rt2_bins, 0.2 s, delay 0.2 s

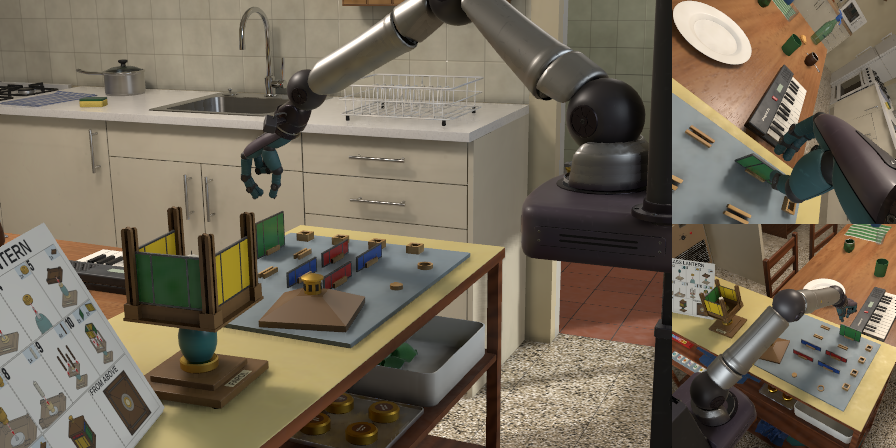R 760 -142 1007, -1 -14 -99, 100 0 -1, 20, tips 15 29 124, 23 65 126, 7 64 125, -10 41 66, -22 39 60. Base. Camera -282 1546 1460, 45 -86 -26, -89 -46 -3

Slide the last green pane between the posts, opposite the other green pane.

0 129 126 114 128 128 128 201 128 128 128 128 128 128 128 128 128 128 128 128 128 128 128 128 128 128
